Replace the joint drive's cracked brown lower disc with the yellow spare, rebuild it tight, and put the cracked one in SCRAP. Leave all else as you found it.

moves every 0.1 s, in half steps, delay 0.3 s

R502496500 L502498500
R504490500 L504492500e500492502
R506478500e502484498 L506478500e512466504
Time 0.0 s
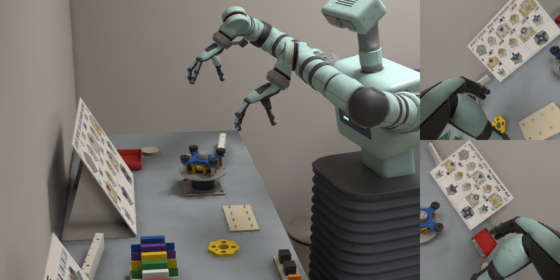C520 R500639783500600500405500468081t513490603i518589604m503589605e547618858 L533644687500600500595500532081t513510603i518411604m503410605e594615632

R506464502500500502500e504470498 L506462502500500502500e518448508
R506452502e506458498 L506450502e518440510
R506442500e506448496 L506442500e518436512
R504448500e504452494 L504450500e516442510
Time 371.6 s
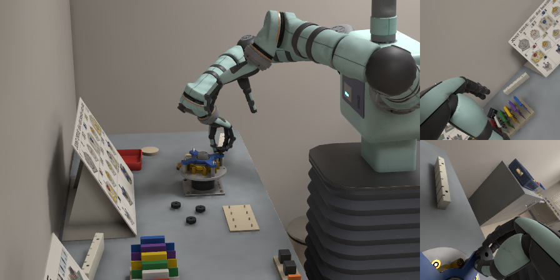C520 R511683747500600500587500549020t513522604i518554605m503555605e534616787 L515612617500600500599500512081t513510603i518411604m503410605e587576563

R502500500498610500500t502521493i497488496m500492498
R502498500500610500500t502517495i498489497m500493498
R500500500500608502500t501514496i499491497m501494498
R500500500498608502500t501511497i499493498m501495498
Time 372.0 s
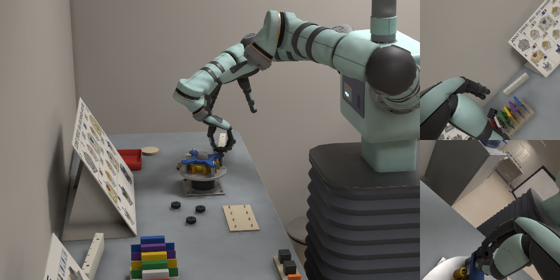C520 R511683747500600500598500480020t513523604i518555605m504555605e540616795 L515612617500600500599500512081t513510603i518411604m503410605e587576563

R500500500498608502500t500509498i499494499
R498500502500610502500t500511497i499492498e561470551
R498500502500608502500t500516496i499489497m500493498
R500500504500602502500t500518495i499487496
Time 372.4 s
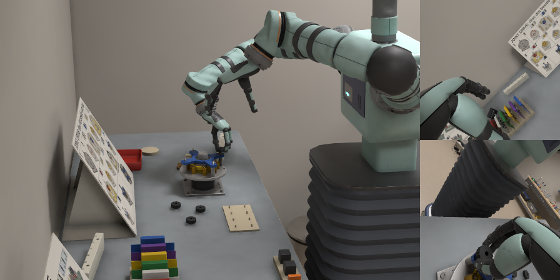C520 R511683747500600501543501410021t514522604i518556605m504556605e553614807 L515612617499600500599500512081t513510603i518411604m503410605e587576563

R500500504500598502500t500520493i499485495m500492497
R500500504498588502500t499518494i499486496
R502500502498576502500t499516494i499487496
R502500502498570500500t498516495i499488497m501493498e520518510
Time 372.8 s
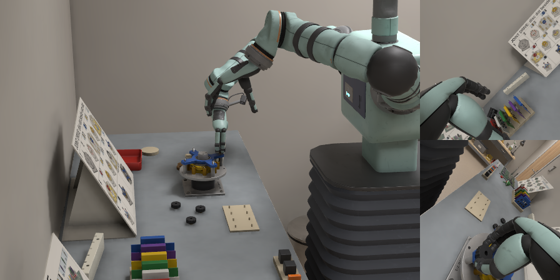C520 R511683747501600502474502403020t514523604i518556605m504556605e563605814 L515612617499600500599501512081t513510603i518411604m503410605e586576563

R502502502500580500500t499515496e524550511
R502502504502596502500
R500500504500608504500i500490497m500493498
R500500504500610504500t500513496i500490497m500494498
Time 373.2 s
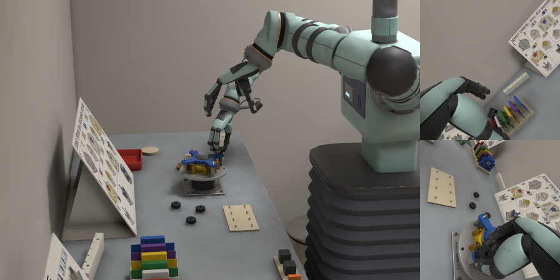C520 R511683747502600501425502434020t513523604i517556605m504556605e567608816 L515612617500600500599500512081t513510603i518411604m503410605e586576563

R500500504502610502500t499511497i499492498
R502500504502610500500t499510497i499493498m500495498
R502500502504580502500
R502500502504534502500t499512497i499492498
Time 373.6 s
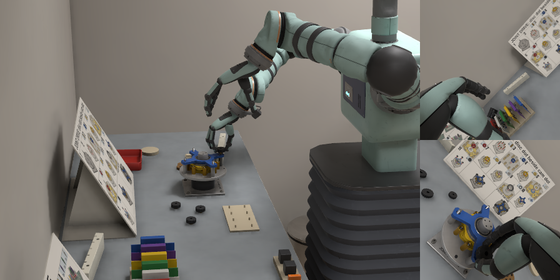C520 R511683747501600499402501519021t513522604i518555605m504555605e563624811 L515612617500600500599500512081t513510603i518411604m503410605e586576563

Rt500516495i499491497m500494498
R504498504t502521493i499488496m500493497
R504498504502500500500m500493498
R504498504502498500500t500509498i499494499m500497499
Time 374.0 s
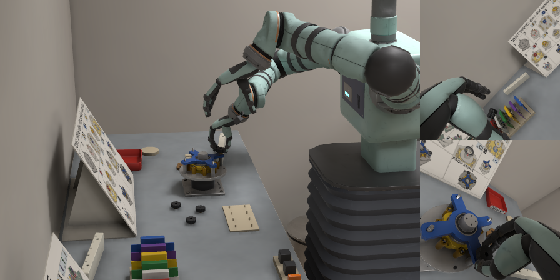C520 R510683747500600500415500553021t512522604i518555605m504555605e557632805 L515612617500600500599500512081t513510603i518411604m503410605e587576563

R502498504500494500500t499499500i499500500m501500500
R504500504500482500500t499498500i500501500m500501500
R504500504502466500500t499498500i500502500m500502500
R504498502500440500500t499498500i500502500m500503500
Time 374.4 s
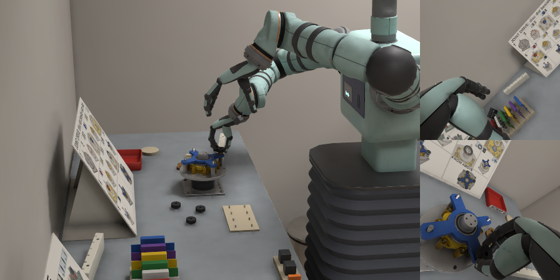C520 R510683747500600500414500551022t513521604i518556605m503556605e557632805 L515612617500600500599500512081t513510603i518411604m503410605e587576563

R502498502500412500500t500497500i500503500m500504500e541434547
R502496502500396500500t500497500i500503500
R502496500500390500500m500502500
R502496500498398500500
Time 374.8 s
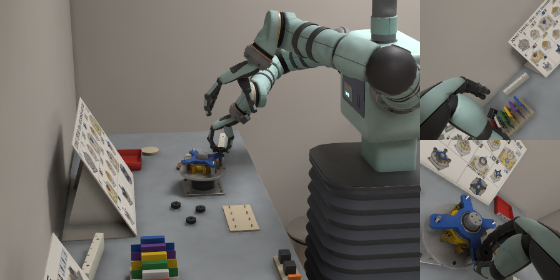C520 R511684747500600500402500520027t512519604i518559606m503558605e564623812 L515612617500600500599500512081t513510603i518411604m503410605e587576563

R502494500498412500500i500501500m500501500
R500494502498420500500m500501500e484448494
R498496502498422500500m500501500
R496494502498426502500
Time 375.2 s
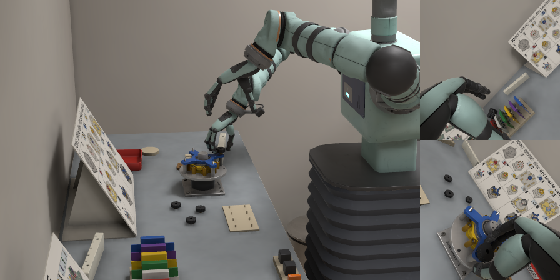C520 R511684747501600501416502446032t512517604i518561606m503561605e568609816 L515612617499600500599500512081t513510603i518411604m503410605e586576563

R500496500500426502500
R502496498500412500500
R502496498498398498500
R502496496498392498500
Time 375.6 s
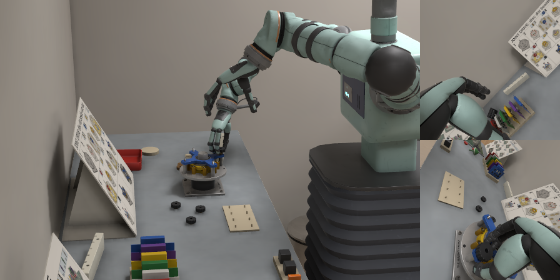C520 R511684748500600501458501409033t512517604i518562606m503562605e564606814 L515612617500600500599500512081t513510603i518411604m503410605e586576563

R500496496500392500500
R502496498502392500500
R502496500502392500500
R502498500502392500500
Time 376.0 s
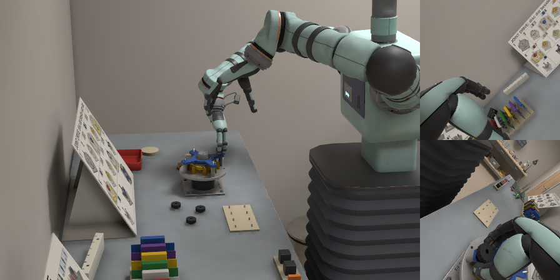C520 R511684748500600500533500406033t512517604i518562606m503562605e553614807 L515612617500600500599500512081t513510603i518411604m503410605e586576563

R502498500504392500500
R502498500504392500500
R502496500504392502500
R500496500504392502500
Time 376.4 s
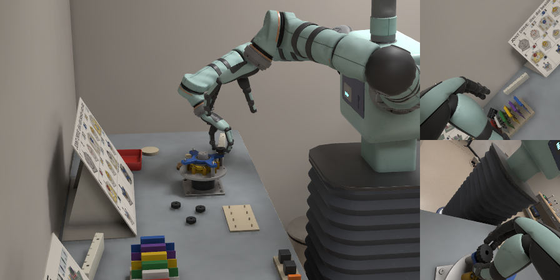C520 R511684747500600498591499459033t512517604i518562606m503562605e541618795 L515612617500600500599500512081t513510603i518411604m503410605e587576563

R502498500504392502500
R502498500502392502500e481488474
R500496500502396502500e484476480
R500496500502434502500
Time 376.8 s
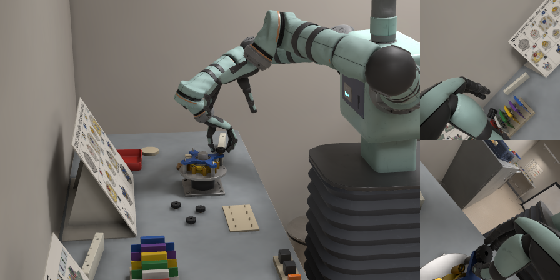C520 R511683747500600499592500539033t512517604i518562606m503562605e535618787 L515612617500600500599500512081t513510603i518411604m503410605e587576563

R502496500502476500500
R502498502
hold
Rt501502500i500497499m500498500
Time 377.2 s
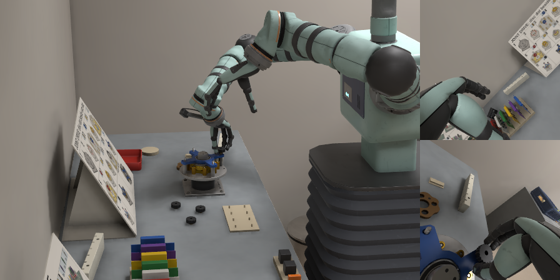C520 R511683747500600500554500584033t512517604i518562606m503562605e533615785 L515612617500600500599500512081t513510603i518411604m503410605e587576563

Rt501505500i500494499m500496500
R502498500500502502500i500495500m500496500
R502498500500506502500t500504500i500496500m500496500
R502498502500510500500t500499500i500501500m500501500
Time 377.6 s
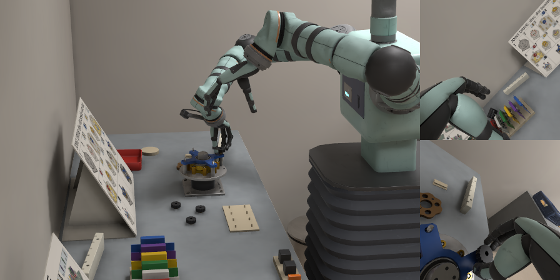C520 R510683747500600500553499585029t513518604i518559605m503560605e533615785 L515612617500600500599500512081t513510603i518411604m503410605e587576563

R502498502500522500500t501514496i499491497m500496498
R502496500500540500500t503527490i499483494m500492497
R502496500498568500500t504531487i499481493m500491497
R502496502498592500500t505534484i499478491m500490496
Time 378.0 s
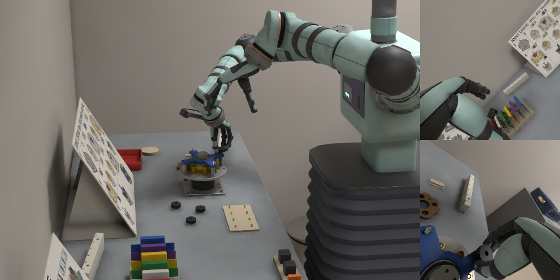C520 R511684747500600501561500579023t512521604i518557605m503557604e533615785 L515612617500600500599500512081t513510603i518411604m503410605e587576563

R504496502500604500500t505536481i499475489m501489495
R504496502500606500500t505537480i498474488m501488495
R504496500500606502500i499474489m501489496
R502496500500606502500t504534482i500476490m501490496
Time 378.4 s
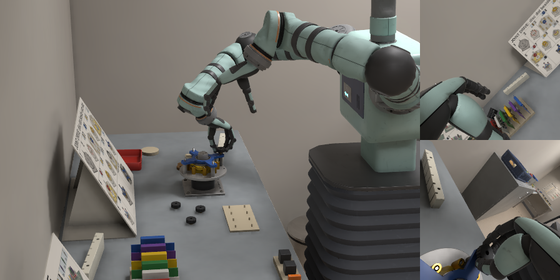C520 R510684747500600500596500527019t513524604i517556605m503555604e534613787 L515612617500600500599500512081t513510603i518411604m503410605e587576563

R502496502498606500500t503529487i498481493m501492497
R502496502498606500500t503522491i497485495m501494498e551488557
R502496500500606502500t503517494i496489496m500495498
R502498500500606502500t503514496i497490497m500495499
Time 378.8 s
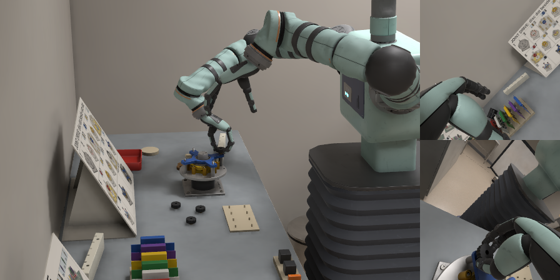C520 R511684747500600501580500440019t512524604i520556605m504556604e542613797 L515612617500600500599500512081t513510603i518411604m503410605e587576563

R502498500498608502500t502512497i498491498m500496499
R500496500498606502500t502515496i499488497e553464539
R500498502500596502500t502521492i499484495m500494498
R500498502500584502500t501523491i499483494
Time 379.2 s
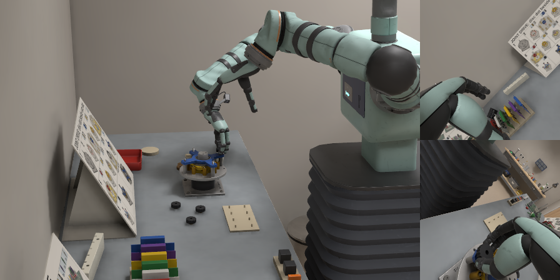C520 R511684747500600501520501402021t514523604i518557605m503556604e555609809 L515612617499600500599500512081t513510603i518411604m503410605e587576563

R502498502500576502500m500493497
R502498502498568502500t500523491i499482494
R502498500498560500500t500522491
R502498500500558500500e522532511
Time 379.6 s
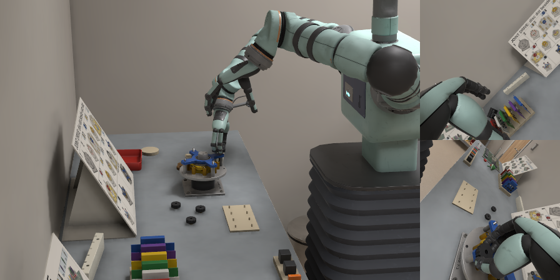C520 R511684747501600501455501411019t515524604i518557605m503556604e562600813 L515612617499600500599500512081t513510603i518411604m503410605e586576563

R502498500502572502500
R502498502502592502500
R500498500500604502500t500522492i499484494m501494498
R500498500500608502500
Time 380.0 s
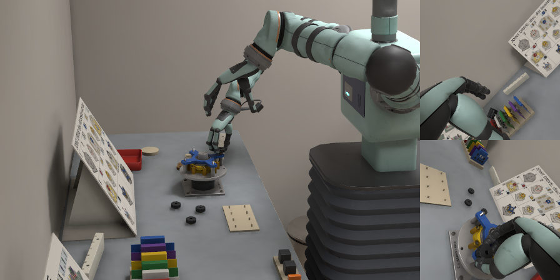C520 R511684747501600501413502451019t514524604i518557605m503555604e566605815 L515612617500600500599500512081t513510603i518411604m503410605e587576563

R500498502500608502500
R500498502500608502500t501521492i498486495m501495498
R500496502502578502500t501520493i498487496
R502496502504534500500m500496499
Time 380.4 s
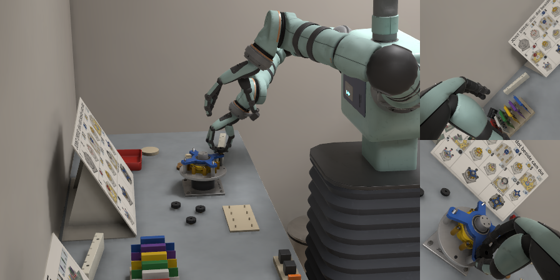C520 R511684747500600499402501520020t513523604i519556605m503555604e560619810 L515612617500600500599500512081t513510603i518411604m503410605e586576563

hold
hold
Rt502520493i498488496
R502498502500496500500t501510497i499494498m500498499
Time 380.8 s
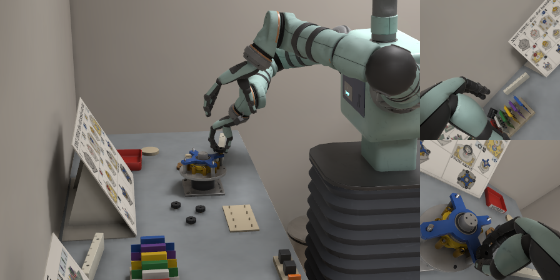C520 R511684747499600500415499553020t513523604i519556605m504555604e554626805 L515612617500600500599500512081t513510603i518411604m503410605e587576563

R502498502500490500500t500499500i501500500m501500500
R502496504500474498500t500499500i501501500m500501500
R502498502500456498500t499499500i500502500m500502500
R504498502500428498500t499499500i500502500m500503500
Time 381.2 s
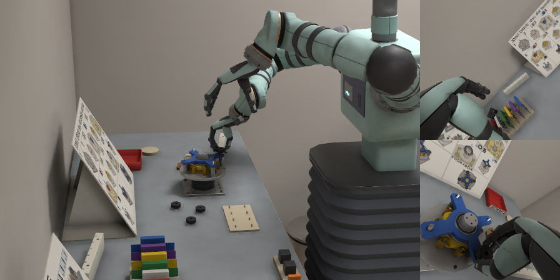C520 R511684747499600500414499550022t513521604i519556605m504556604e555626805 L515612617500600500599500512081t513510603i518411604m503410605e587576563

R504498502500404498500t499498500i500503500m500504500e545434545
R504498500500392500500t499497500
R504498500498392498500t500497500i500502500
R502496500498404498500i499502500m500502500
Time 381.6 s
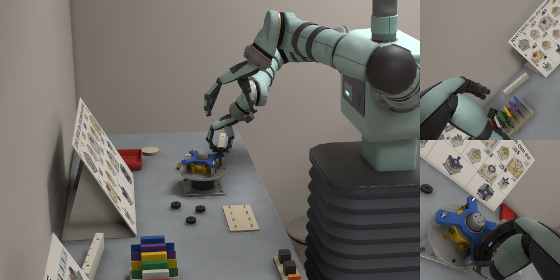C520 R511684747500600501400500492028t513519604i519559605m504559604e562617812 L515612617500600500599500512081t513510603i518411604m503410605e587576563

R502496500496416500500e494444498
R502494500496424500500
R498494500498430500500m500501501
R498496500498434500500e482496490
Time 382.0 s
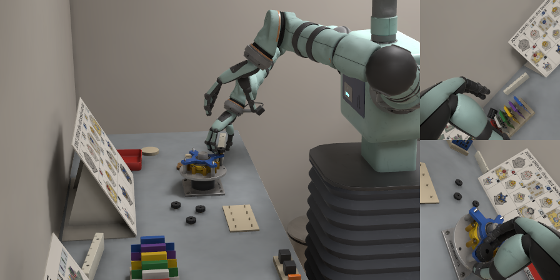C520 R511684747501600501424501435032t513516604i518561605m504561604e565605815 L515612617499600500599500512081t513510603i518411604m503410605e586576563

R498494500498434500500e488528494
R500496500498422500500
R502496498498404500500
R500494496498394500500
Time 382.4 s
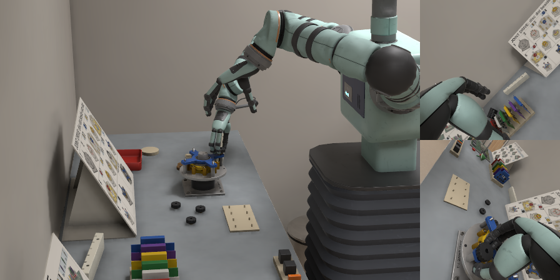C520 R511684748500600501466501406033t513516604i518562605m504562605e562603813 L515612617500600500599500512081t513510603i518411604m503410605e586576563

R500496498500392500500
R502498498502392500500
R502496498502394500500
R500496498502394500500e436510436
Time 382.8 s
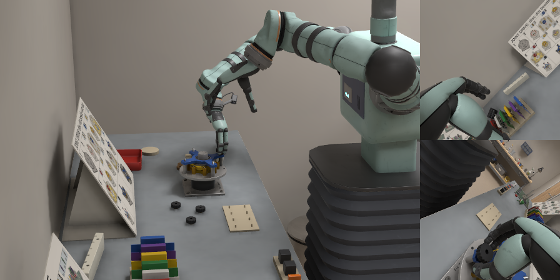C520 R511684748499600499541500409033t513516604i518562605m504562605e553612807 L515612617500600500599500512081t513510603i518411604m503410605e586577563

R500496498504394500500
R502496500504392502500
R502498500504392502500
R500498500504392502500e465492451
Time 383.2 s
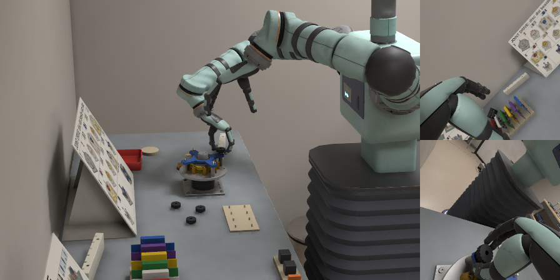C520 R511684747500600498594499467033t513516604i518562605m504562605e540615795 L515612617499600500599501512081t513510603i518411604m503410605e587576563

R500498500504392502500
R502496500504394502500
R502496500502396502500
R500496502502430502500
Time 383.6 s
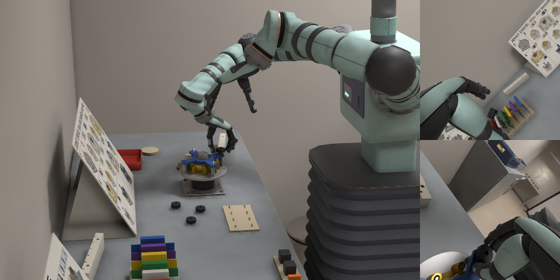C520 R511684747500600499588500547033t513516604i518562605m504562605e534615786 L515612617500600500599500512081t513510603i518411604m503410605e587576563

R502498502502474502500
hold
hold
Rt500501500m500498500
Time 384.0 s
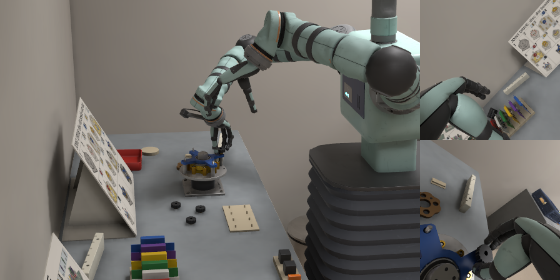C520 R511684747500600500553500585033t513516604i518562605m504562605e533616785 L515612617500600500599500512081t513510603i518411604m503410605e587576563

R502496500500502500500t500505500i500496500m500495500
R502496500500506500500m500495500
R502498500500510500500t500504500i500496500m500495500
R502498502500524500500t500504500i500496500
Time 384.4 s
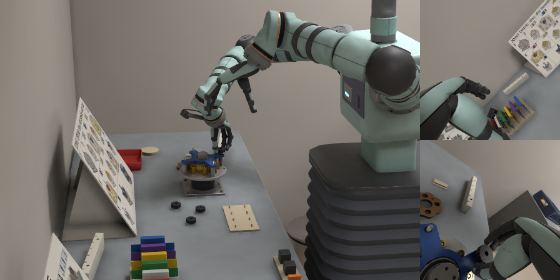C520 R511684747500600500554500584030t513518604i518561605m504560605e533616785 L515612617500600500599500512081t513510603i518411604m503410605e587576563

R500498502500542500500t502519495i499488497m500494498
R502498502500570500500t505538481i499476490m500487494
R502498502500596500500t508545471i499470485m500483492
R500496502500606500500t507540476i497474487m501486493
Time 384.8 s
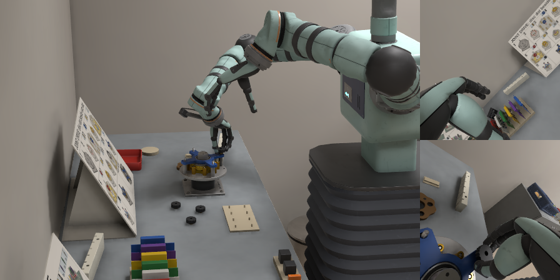C520 R511684747500600500569500573022t512522604i518556605m504556605e533615785 L515612617500600500599500512081t513510603i518411604m503410605e587576563

R502496504500606502500t509536481i495476489m501487495
R504496504498606502500t509530486i497479492m502489496
R504496502498608500500t508524491i498483494m501492497
R502496502500608500500t507517495i499488497m501494499
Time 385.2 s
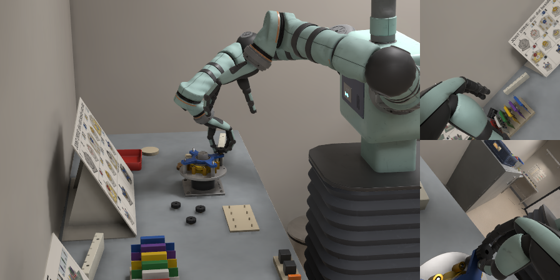C520 R510684747500600501600500495018t510524604i519556605m503554604e536614789 L515612617500600500599500512081t513510603i518411604m503410605e587576563

R502496504500608502500t505513497i499491498m501496499
R504498504498608502500t503509497i499493498m501497499
R504498504498606500500t502507498i499494498m501498499
R504498504500606500500t502505499i499495499m501499500e555470545
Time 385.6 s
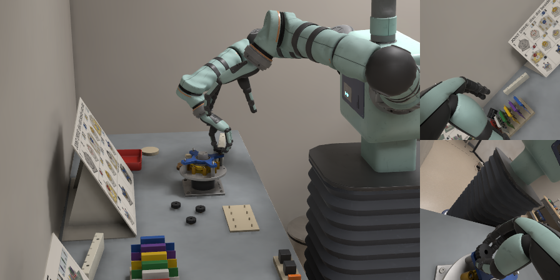C520 R510684747500600501572501430020t513523604i518557605m503554605e546613801 L515612617500600500599500512081t513510603i518411604m503410605e587576563

R504498502500606502500t502507499i499493499
R504498502498598502500t503514496i499489497m500496498
R504498504498588502500t503521493i499485495m500493497
R504498502500580502500t503518495i499486496m500494498
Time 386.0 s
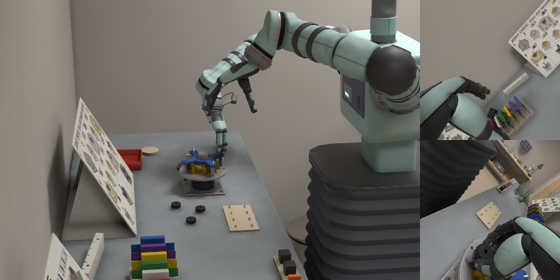C520 R510684747500600502499502400021t513522604i518558605m504555605e558607811 L515612617500600500599500512081t513510603i518411604m503410605e587576563

R506498500498570500500t502517495
R506498498498564500500e522520511
R506498498500568500500t502515495i499488496m501496498e526544515
R506498498500584500500t503513496i499490497m501497499e522566509
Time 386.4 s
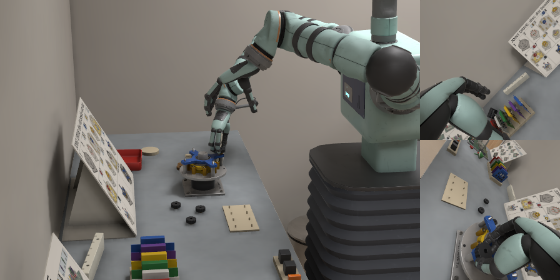C520 R511684748501600501441501419019t513524604i518557605m503554605e563601814 L515612617500600500599500512081t513510603i518411604m503410605e586576563

R504498498500600502500t503511497i499491498
R502498498500608504500t503512496i499490497
R502498498502608504500t503515496i499487497m500495499
R502498498502608502500t502515496m500496499e447578449
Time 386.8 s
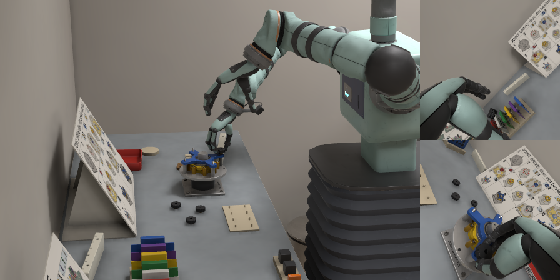C520 R511684748502600500402502479020t513523604i518558605m503554605e567613815 L515612617499600500599500512081t513510603i518411604m503410605e587576563

R500496498502598502500t502517495i499486496m500496499
R500496498504556502500t502516495i499488496
R500496498504518502500t502513496i499491497m501498499
Rt503510497i499493498m501499499
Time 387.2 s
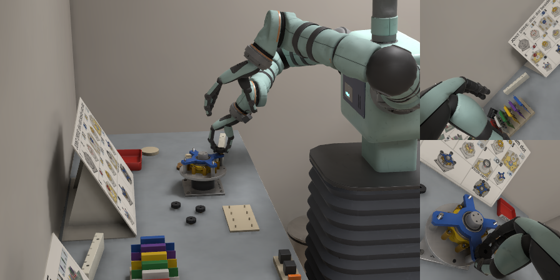C520 R511684747500600499411501546020t513523604i518556605m503553605e558628807 L515612617500600500599500512081t513510603i518411604m503410605e586576563

Rt503509498i499494499m501499500
R500496500500498500500t502507499i499496499m500499500
R500496500500496500500t500502500i500498500m500499500
R500498500500490500500t499500500i501500500m499500500
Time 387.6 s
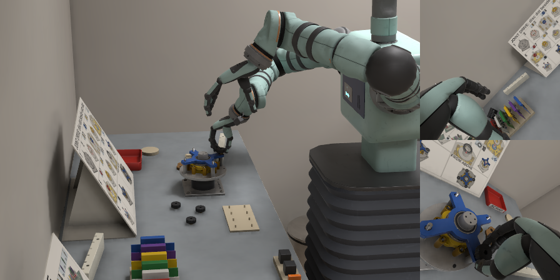C520 R511684747500600500415500553021t512522604i518557605m504554605e556630805 L515612617499600500599501512081t513510603i518411604m503410605e586576563

R502498500500474500500t500499500i500501500m500501500
R502498500500454500500t500499500i500502500m500503500
R502498500500426500500t500498500i500503500m500503500
R502496500498404500500t500496500i500505500m500507500
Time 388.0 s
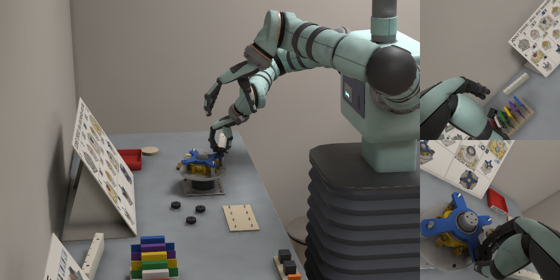C520 R511684747500600500410500544023t512520605i519557606m503555605e558629807 L515612617500600500599500512081t513510603i518411604m503410605e586576563

R504496502498394500500i500503500e541420537
R504496502498394500500t501498500
R502496502498406500500m500501500
R500496502498418500500i499500500e492450498
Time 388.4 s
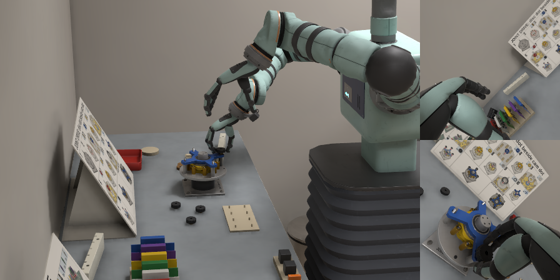C520 R511684747501600501402501479032t512517605i518562606m503561605e566616815 L515612617499600500599500512081t513510603i518411604m503410605e587576563

R500496500498424500500
R498496502498428500500
R498496502498430500500
R500496500500422498500
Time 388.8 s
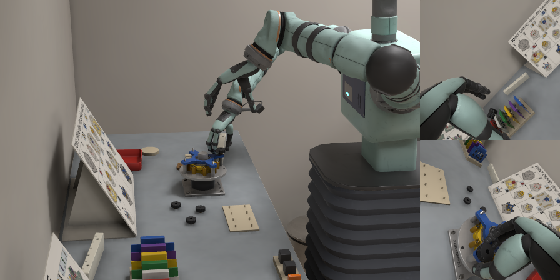C520 R511684747500600501436501424033t513516605i518562606m503562605e566605815 L515612617500600500599500512081t513510603i518411604m503410605e586576563

R502496498500408498500
R502496496498396498500
R502496498498392498500
R502496498500392498500
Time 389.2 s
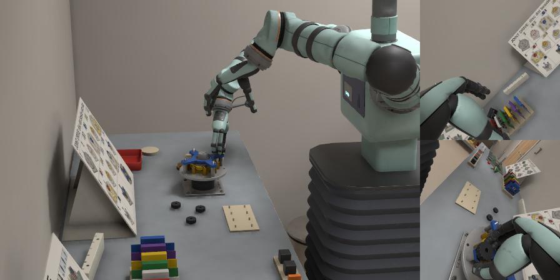C520 R511684748500600501491501400033t513516605i517562606m503562605e560608812 L515612617499600500599500512081t513510603i518411604m503410605e587576563

R502496498502392500500
R502496498502392500500
R502498500502392500500e440508437
R502498500504394500500
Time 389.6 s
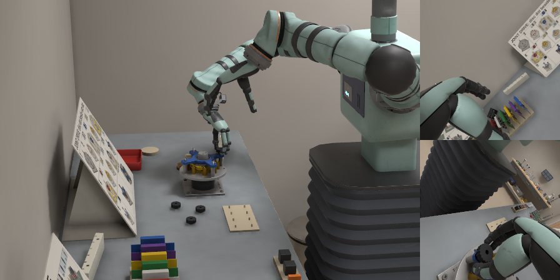C520 R511684747499600499566500425033t513516605i517562606m503562605e548616803 L515612617500600500599500512081t513510603i518411604m503410605e587576563

R502496500504392500500
R502496500504392500500
R502498500502392502500
R502498500502392502500
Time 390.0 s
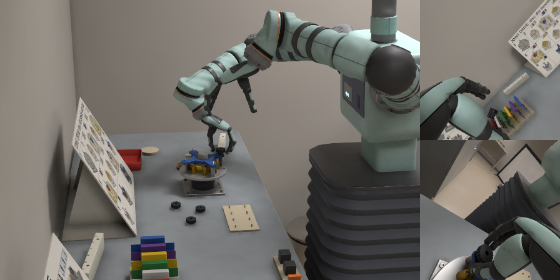C520 R511684747500600499600500497033t513516605i517562606m503562605e538617791 L515612617500600500599500512081t513510603i518411604m503410605e587576563

R502498500502392502500e485496478
R500496502504408502500
R500496502502452502500
hold
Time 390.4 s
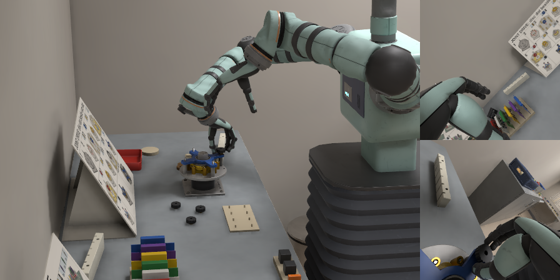C520 R511684747500600499570501571033t513516605i517562606m503562605e534617785 L515612617500600500599500512081t513510603i518411604m503410605e587576563

R502498500500498500500
R502498500
hold
Rt500505500i500494500m500495500
